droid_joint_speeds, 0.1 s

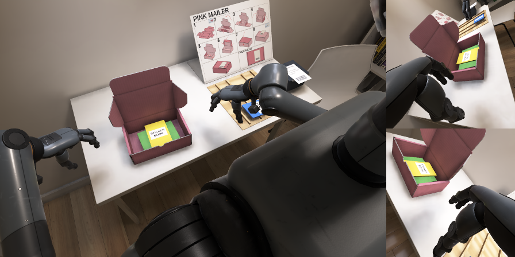R joints 1 40 -33 144 19 -82 29, 416 -112 916, 0 1 -100, 90 44 1, 93, tips 17 -8 123, 29 101 125, 6 102 125, -17 101 121. L joints -3 51 16 112 91 -84 -49, 477 364 936, 8 -13 -99, -47 87 -15, 65, tips 16 -6 123, 27 -88 125, 6 -88 124, -13 -40 66. Torso joints 660. Base. Camera 42 225 1501, 52 -28 -81, -48 -88 0

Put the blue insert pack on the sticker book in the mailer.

[-0.52, -0.12, 0.77, -0.02, 0.09, 0.09, -0.25, 0.02, 0.000, 0.000, 0.000, 0.000, 0.000, 0.000, 0.000, 0.000, 0.000, 0.000, 0.000, 0.000, 0.01, 0.00, -0.02, 0.01, -0.01, 0.00, 0.03, 0.32, 0.000, 0.000, 0.000, 0.000, 0.000, 0.000, 0.000, 0.000, 0.000, 0.000, 0.000, 0.000, -0.002, 0.000, 0.000, 0.00]
